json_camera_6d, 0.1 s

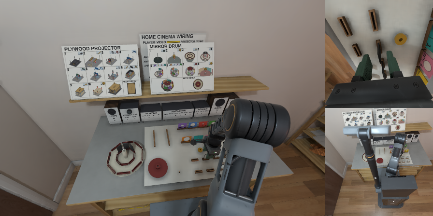R 267 264 718, 0 77 63, -11 -63 77, 36. Base. Head -6 39. Camera 740, 0 -78 -63
{"arm": {"position": [0.267, 0.264, 0.718], "rotation": [-0.994, 0.070, -0.081, -0.107, -0.629, 0.770], "gripper": 0.036}, "base": [0.000, 0.000, 0.000], "head": [-0.100, 0.682]}

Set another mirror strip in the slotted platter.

{"arm": {"position": [0.268, 0.277, 0.730], "rotation": [-0.994, 0.070, -0.080, -0.106, -0.629, 0.770], "gripper": 0.018}, "base": [0.000, 0.000, 0.000], "head": [-0.100, 0.682]}
